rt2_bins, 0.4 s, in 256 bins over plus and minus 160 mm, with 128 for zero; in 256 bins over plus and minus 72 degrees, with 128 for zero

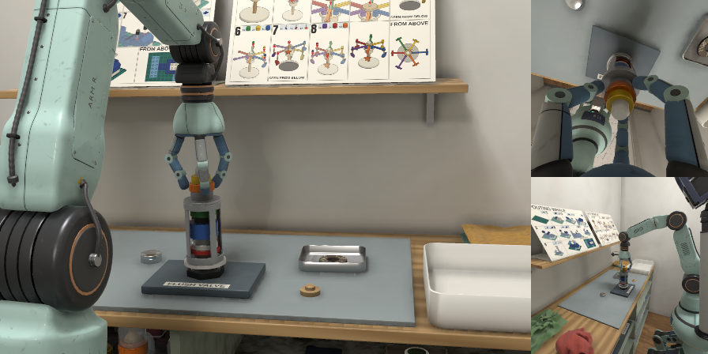R 437 4 201, -1 1 -100, -10 -99 -1, 51, tips 0 -33 146, 32 11 146, -25 22 146. Base. Camera -663 -463 450, 94 29 -20, 29 -96 -3

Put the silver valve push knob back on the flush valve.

0 129 129 163 128 128 128 151 128 129 129 126 130 128 127 125 128 128 128 128
